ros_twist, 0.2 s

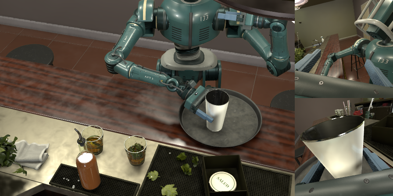R 582 107 98, 51 82 -25, 85 -53 0, 92. L 329 131 392, -34 -94 -7, -83 34 -44, 110. Camera 1754 -30 1260, -73 -9 -68, -8 100 -4

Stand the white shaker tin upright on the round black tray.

right_twist: {linear: {x: 0.000, y: 0.000, z: 0.000}, angular: {x: 0.00, y: 0.00, z: 0.00}}
right_gripper: {position: 0.092}
left_twist: {linear: {x: 0.000, y: 0.000, z: 0.000}, angular: {x: 0.00, y: 0.00, z: 0.00}}
left_gripper: {position: 0.110}
